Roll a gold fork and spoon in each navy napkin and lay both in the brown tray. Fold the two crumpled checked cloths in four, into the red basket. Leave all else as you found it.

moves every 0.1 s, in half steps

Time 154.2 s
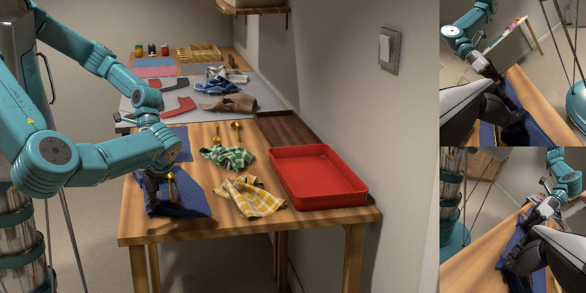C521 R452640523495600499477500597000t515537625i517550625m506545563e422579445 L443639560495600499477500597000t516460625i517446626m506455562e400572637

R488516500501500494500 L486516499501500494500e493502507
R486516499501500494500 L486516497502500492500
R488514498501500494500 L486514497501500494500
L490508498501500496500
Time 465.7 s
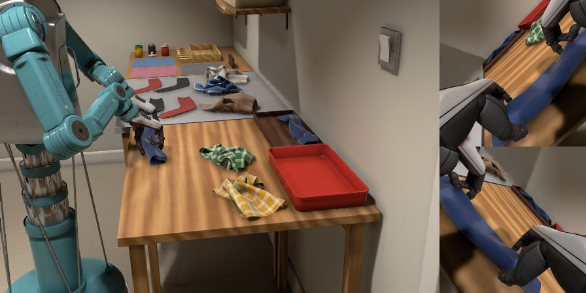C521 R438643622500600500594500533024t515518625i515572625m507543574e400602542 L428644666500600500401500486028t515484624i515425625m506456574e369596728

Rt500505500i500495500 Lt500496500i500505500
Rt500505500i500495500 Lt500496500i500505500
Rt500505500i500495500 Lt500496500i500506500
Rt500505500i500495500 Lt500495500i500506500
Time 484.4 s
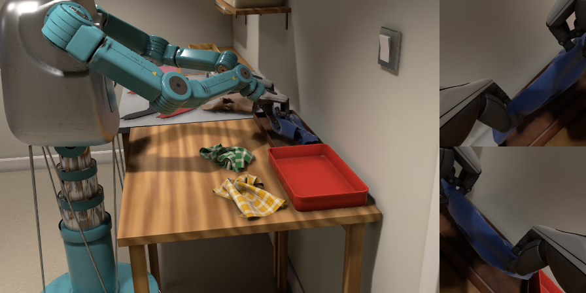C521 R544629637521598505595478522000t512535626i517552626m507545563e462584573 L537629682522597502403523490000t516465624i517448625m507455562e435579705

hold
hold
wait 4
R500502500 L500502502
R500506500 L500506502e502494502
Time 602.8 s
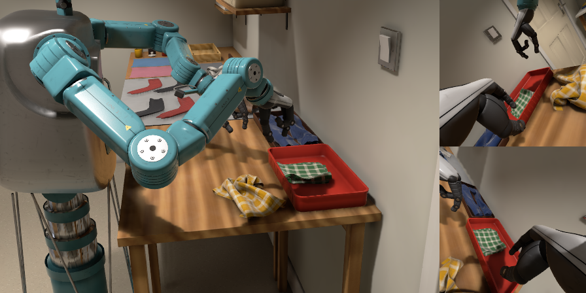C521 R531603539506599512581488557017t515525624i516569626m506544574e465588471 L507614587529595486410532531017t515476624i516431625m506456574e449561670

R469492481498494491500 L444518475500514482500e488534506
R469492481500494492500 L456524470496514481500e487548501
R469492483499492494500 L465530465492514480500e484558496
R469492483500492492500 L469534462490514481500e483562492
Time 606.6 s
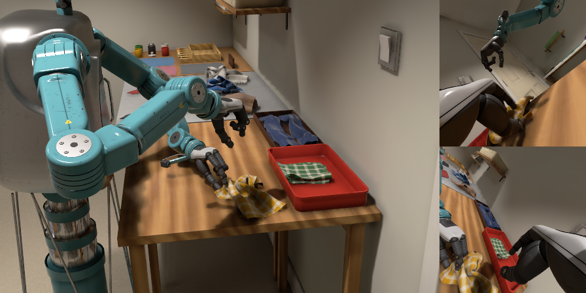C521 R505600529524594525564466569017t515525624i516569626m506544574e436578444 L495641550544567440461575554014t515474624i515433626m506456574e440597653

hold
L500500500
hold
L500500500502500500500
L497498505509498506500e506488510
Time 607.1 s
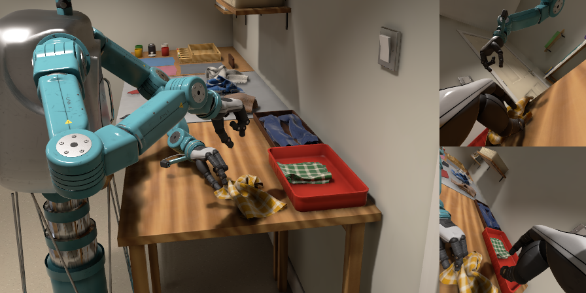C521 R505600529524594525564466569017t515525624i516569626m506544574e436578444 L495641550544567440461574554014t515474624i515433626m506456574e440597653

L490496510516496512500
L487498511521496515500
L488498508521496517500
L492500500521496517500
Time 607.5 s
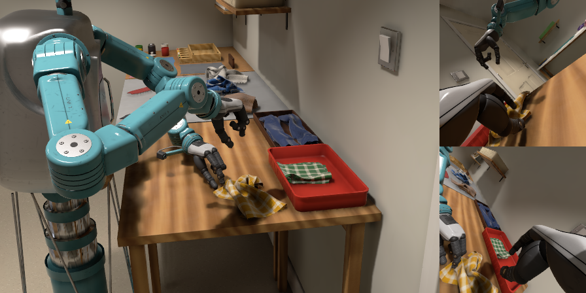C521 R505600530524594525564466569017t515525624i516569626m506544574e436578444 L492640552538578451452562562014t515474624i515433626m506456574e446588655

L497502495523496517500
L500500492522496519500
L500500492520496519500
L500500492521496517500e531444462
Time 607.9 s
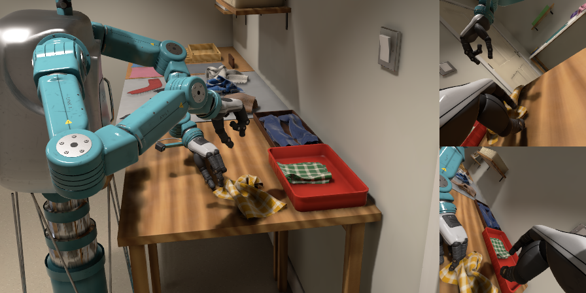C521 R505600529524594525564466569017t515525624i516569626m506544574e436578444 L491641551528589465443545569014t515474624i515433626m506456574e456574648

L500500492523498517500e525450461
L500502492522498519500e521450460
L502502492520500519500e518450457
L503502495521500517500e516450454
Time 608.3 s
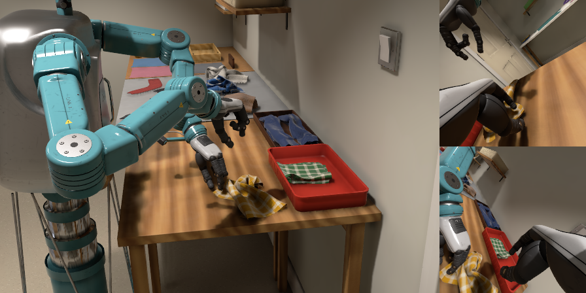C521 R505600529524594525564466569017t515525624i516569626m506544574e436578444 L491642550517597480438526574014t515474624i515433626m506456574e460563639

L505502495519500517500
L503502497512500511500e507470469
hold
hold
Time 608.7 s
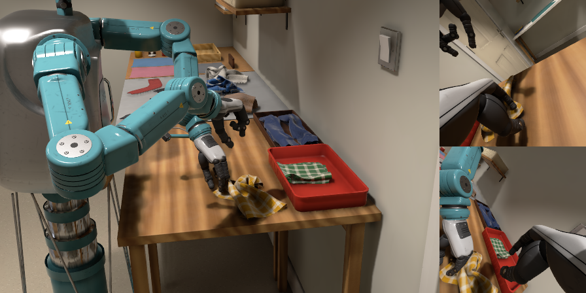C521 R505600529524594525564466569017t515525624i516569626m506544574e436578444 L491642550509599490437514576014t515474624i515433626m506456574e462557633

hold
L502502498502498502500
L504504499503498505500e500498490
L504506501505498505500e500498490
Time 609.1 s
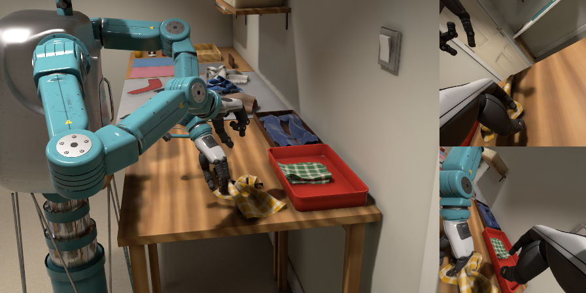C521 R505600529524594525564466569017t515525624i516569626m506544574e436578444 L492643550508599491436512576014t515474624i515433626m506456574e462556632

L504508501505500505500
L502506500503500503500
hold
hold
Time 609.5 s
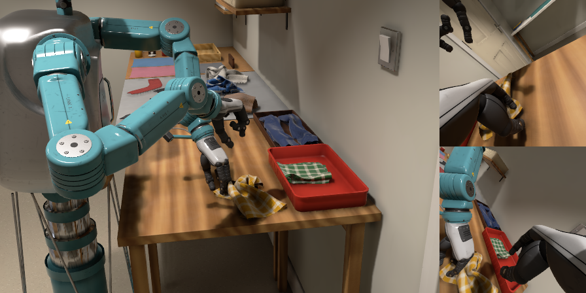C521 R505600529524594525564466569017t515525624i516569626m506544574e436578444 L492644550505600493435509576014t515474624i515433626m506456574e462556630

hold
L502500500
L502502500
L500504500
hold
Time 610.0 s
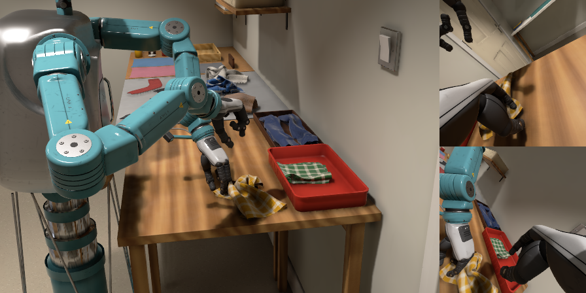C521 R505600530524594525564466569017t515525624i516569626m506544574e436578444 L492644550505600493435509576014t515474624i515433626m506456574e462556630

hold
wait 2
Lt500495500i500506500
L500502498
L503502497i500506500
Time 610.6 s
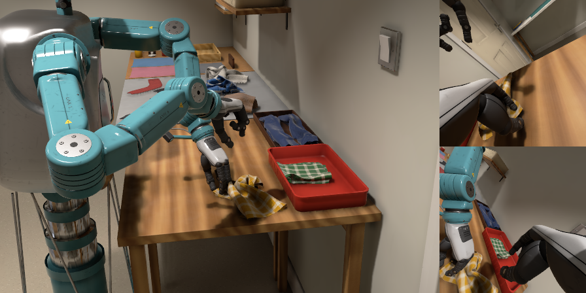C521 R505600530524594525564466569017t515525624i516569626m506544574e436578444 L492644550505600493435509576008t515470624i515437626m506456574e462556630

L503502497t500496500i500507500
L503502497t500496500i500506500
L503502497t500496500i501507500
L505502497t500495500i501507499
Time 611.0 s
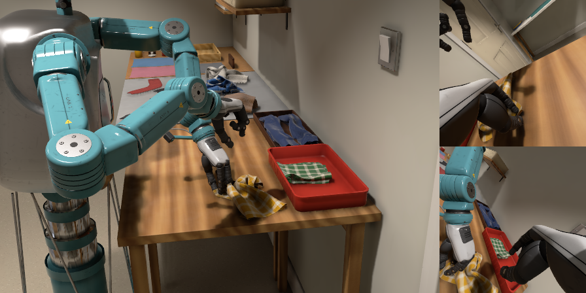C521 R505600530524594525564466569017t515525624i516569626m506544574e436578444 L493644549505600493435508576002t515467624i516444626m506456574e462556629

L505502497t500495500i501507499
L503504497t500495500i501506499
L503504497t500495500i501505499
L503504497t501494500
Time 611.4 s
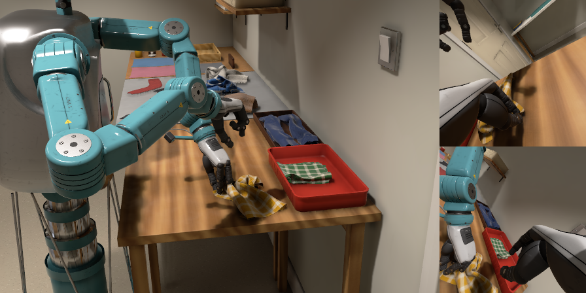C521 R505600530524594525564466569017t515525624i516569626m506544574e436578444 L493644549505600493435509576000t515464625i517449625m506456574e462556628

L505504497t501493500
Lt500491499
L502504498t500493498
Lt501489496i501508497m500500498
Lt502485495i502512496m500500497
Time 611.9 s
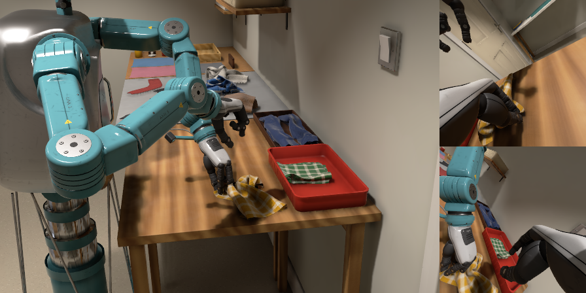C521 R505600530524594525564466569017t515525624i516569626m506544574e436578444 L494644548505600493435508576000t514463626i517449626m506456573e462556627

Li502513495
Lt502484495m500500497
Lm500500497
Lm500500497
Lm500500497
Lm500500497
Lm500500497
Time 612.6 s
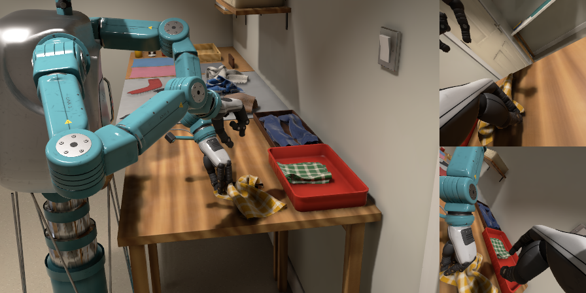C521 R505600530524594525564466569017t515525624i516569626m506544574e436578444 L494644548505600493435508576000t514463626i517449625m507456567e462556627

Lt502483494i502513495m500500497
Lm500500497
Lm500499498
Lm500499498
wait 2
L500490500e500498508
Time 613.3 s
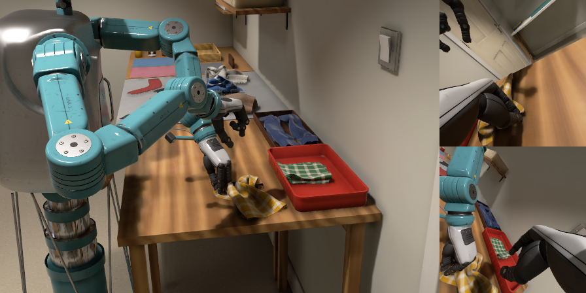C521 R505600530524594525564466569017t515525624i516569626m506544574e436578444 L494644548505600493435509576000t514463626i517449625m507455563e462556627

L500478500e500498516
L500472502498498498500e500498520
L499472504e499498524
L496472507497494497500e497506530
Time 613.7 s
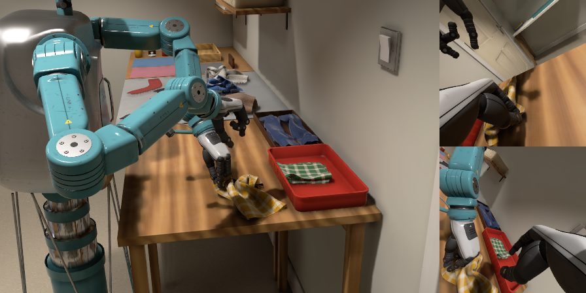C521 R505600529524594525564466569017t515525624i516569626m506544574e436578444 L494639548506600493435510575000t514463626i517449625m507455563e462555631

L494472509495492497500e497510532
L493472511495490495500
L493474511495490495500
L494474509495492495500
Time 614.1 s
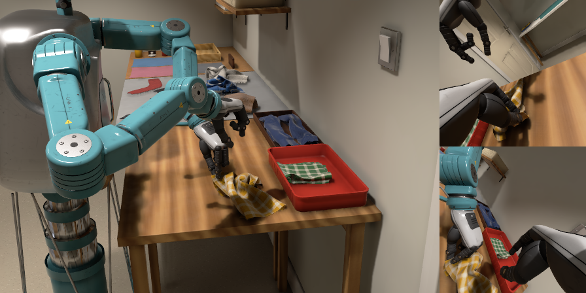C521 R505600529524594525564466569017t515525624i516569626m506544574e436578444 L492633550510599490430515570000t514463625i517449625m507455563e461557638

L494476509497492495500
L497484505
L500496502498498500500
hold
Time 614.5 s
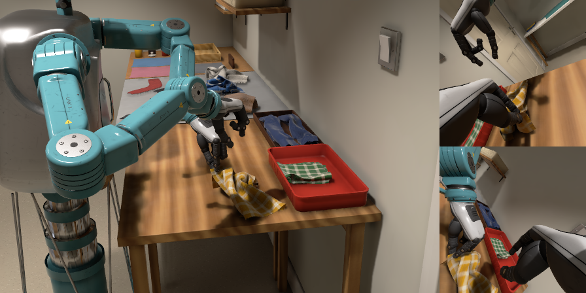C521 R505600529524594525564466569017t515525624i516569626m506544574e436578444 L492629552513598488428517567000t514463625i517449625m507455563e461557641

hold
hold
hold
L503480507500498498500
L504462511498494498500
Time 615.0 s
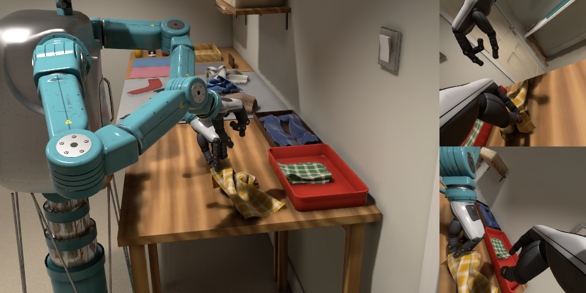C521 R505600529524594525564466569017t515525624i516569626m506544574e436578444 L492628552513598488427518566000t514463625i517449625m507455563e461556642

L505454515497492497500e498470516
L505456515498490498500
L507456516499492496500
L507454516497492495500
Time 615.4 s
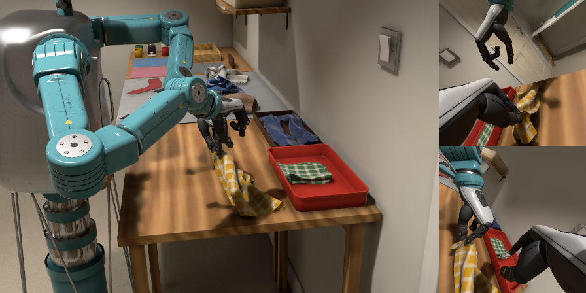C521 R505600529524594525564466569017t515525624i516569626m506544574e436578444 L493618555517598487424521561000t514463625i517449625m507455563e460550645

L505454515497492497500
L505456515498492498500
L505456515498492498500e494470509
L507454516499490496500e493466511
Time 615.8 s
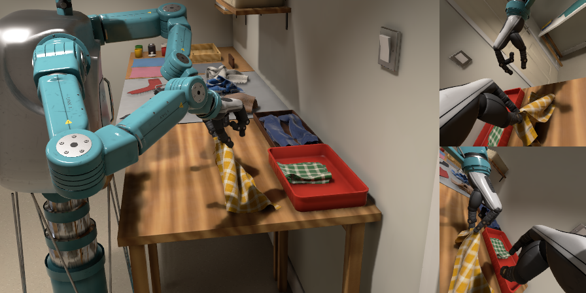C521 R505600529524594525564466569017t515525624i516569626m506544574e436578444 L495608559520597486421524556000t514463625i517449625m507455563e459545649

L507456516499490496500
L506458518497492497500
L505458522497490497500
L503458521499490496500
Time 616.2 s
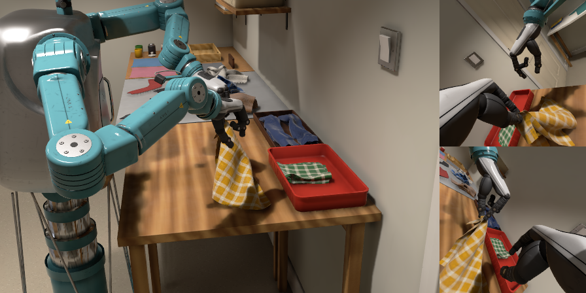C521 R505600530524594525564466569017t515525624i516569626m506544574e436578444 L496599563523596486418527550000t514463625i517449625m507455563e457539652

L503458521499490496500
L505458522497490495500e489472514
L505460524499490496500
L505460524499488496500
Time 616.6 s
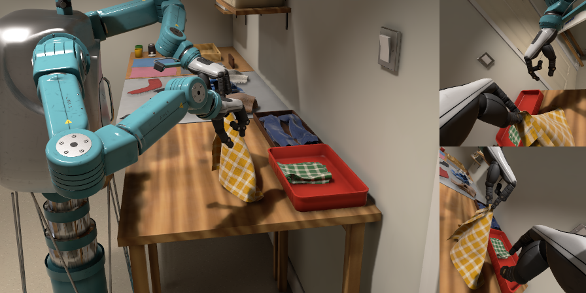C521 R505600530524594525564466569017t515525624i516569626m506544574e436578444 L497590568528595487415531543000t514463625i517449625m507455563e455534656

L505458522499488496500
L505458522497490495500
L505458522497490495500
L505460524499490496500
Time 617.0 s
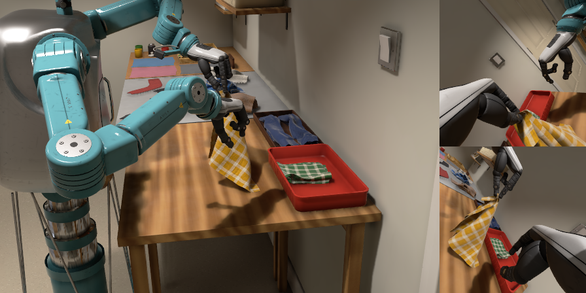C521 R505600529524594525564466569017t515525624i516569626m506544574e436578444 L499580572532594487413534535000t514463625i517449625m507455563e452530659

L505460522499490496500e485472513
L505458522499490496500
L502456517499490496500
L501454513499490496500
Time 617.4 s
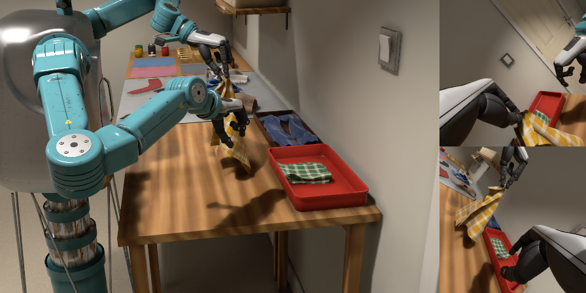C521 R505600530524594525564466569017t515525624i516569626m506544574e436578444 L500571577536593489412538528000t514463625i517449625m507455563e449524661

L502454511498492498500
L504452509500492498500
L504454511500492498500e486470499
L502454509498492498500e484468500
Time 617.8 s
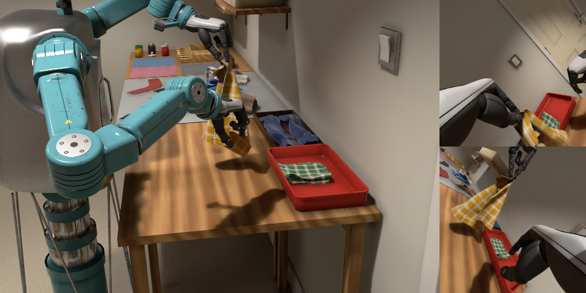C521 R505600529524594525564466569017t515525624i516569626m506544574e436578444 L500561579538592491411539523000t514463625i517449625m507455563e447519662

L502452511499492496500
L502454511501492496500
L502454509500494498500
L502456509498494498500
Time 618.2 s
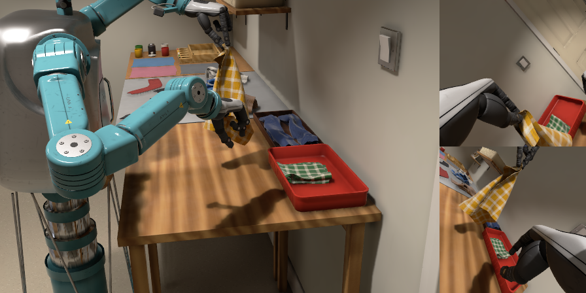C521 R505600530524594525564466569017t515525624i516569626m506544574e436578444 L501552581541591493411541518000t514463625i517449625m507455563e444514662

L501472506
hold
hold
hold
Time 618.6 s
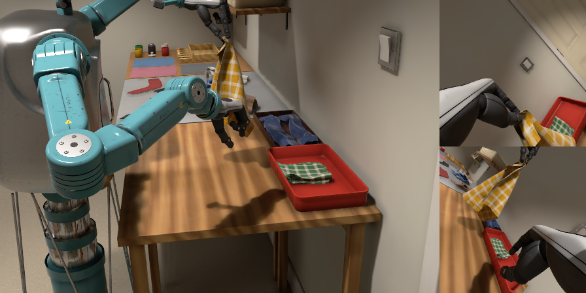C521 R505600529524594525564466569017t515525624i516569626m506544574e436578444 L501547582542591493411542516000t514463625i517449625m507455563e443512662

hold
hold
hold
hold
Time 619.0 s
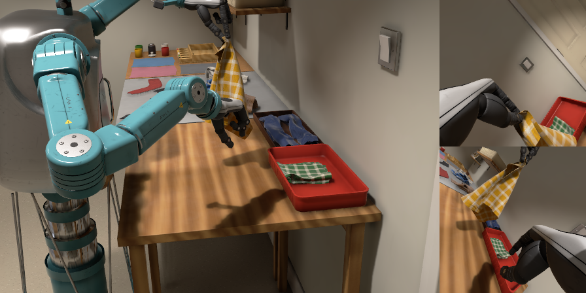C521 R505600529524594525564466569017t515525624i516569626m506544574e436578444 L501547582542591493411542516000t514463625i517449625m507455563e443512662

hold
hold
hold
hold
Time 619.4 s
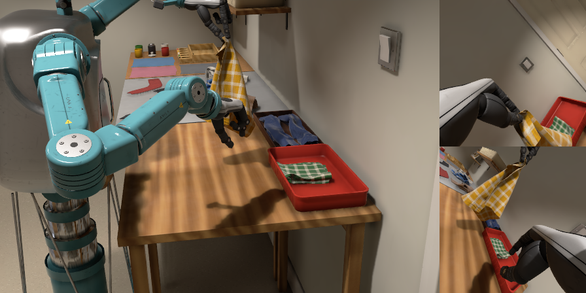C521 R505600529524594525564466569017t515525624i516569626m506544574e436578444 L501547582542591493411542516000t514463625i517449625m507455563e443512662

hold
hold
hold
hold
